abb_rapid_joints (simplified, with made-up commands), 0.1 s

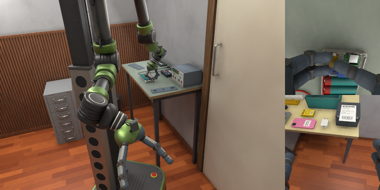R joints 72 -17 107 60 -81 34, 339 -532 218, 58 -50 -65, -65 -76 0, 126, tips 0 -75 146, 12 74 147, -12 74 147. L joints 87 15 51 -32 -94 -46, 37 602 20, -3 -3 -100, -81 -58 4, 3, tips 0 10 129, 12 -10 131, -12 -10 131. Torso joints 828. Base. Camera 479 -924 648, -30 85 -43, 95 30 -6
T_ROB_R: MoveAbsJ [72.0,-17.1,107.1,59.8,-80.8,33.6], v10, fine, tool0;
T_ROB_R: g_MoveTo 126.1;
T_ROB_R: Set_thumb [0.0,-74.9,145.6];
T_ROB_R: Set_index [11.5,73.7,146.7];
T_ROB_R: Set_middle [-11.5,73.7,146.7];
T_ROB_L: MoveAbsJ [87.1,14.7,50.8,-32.0,-94.2,-45.8], v10, fine, tool0;
T_ROB_L: g_MoveTo 2.7;
T_ROB_L: Set_thumb [0.0,10.3,129.3];
T_ROB_L: Set_index [11.5,-9.5,130.8];
T_ROB_L: Set_middle [-11.5,-9.6,131.1];
Set_torso [827.6];
Set_base [0.0,0.0,0.0];

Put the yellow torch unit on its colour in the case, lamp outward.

T_ROB_L: Set_thumb [0.0,11.3,129.3];
T_ROB_L: Set_index [11.5,-10.5,130.8];
T_ROB_L: Set_middle [-11.5,-10.6,131.1];
Set_base [0.2,-0.1,0.0];
